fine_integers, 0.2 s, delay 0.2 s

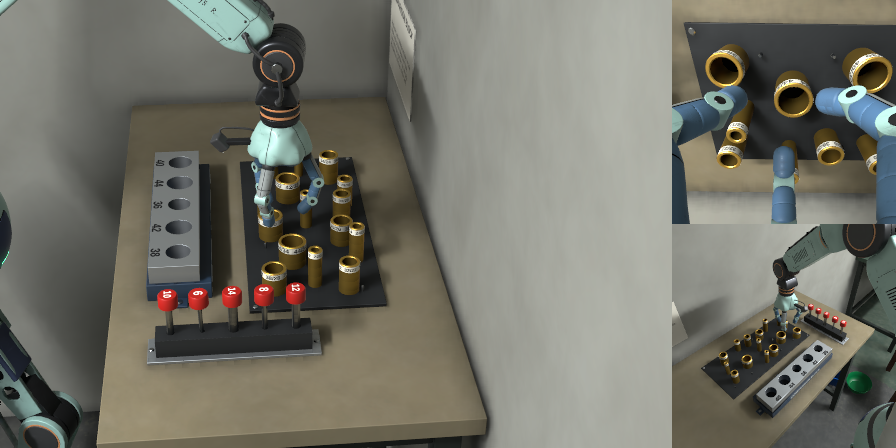R 526 115 115, -1 -1 -100, 13 99 -1, 55, tips 0 -38 147, 30 17 147, -30 17 147. Base. Camera 1002 -1280 1028, -22 81 -54, 96 27 1
52579,11506,11530,-2028,-31253,150,5515,0,-3807,14686,2974,1714,14674,-2973,1717,14674,0,0,0

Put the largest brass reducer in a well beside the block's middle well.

54172,13252,8992,-2171,-31328,118,5343,0,-3407,14586,3008,1754,14637,-3010,1756,14638,-2,-3,0
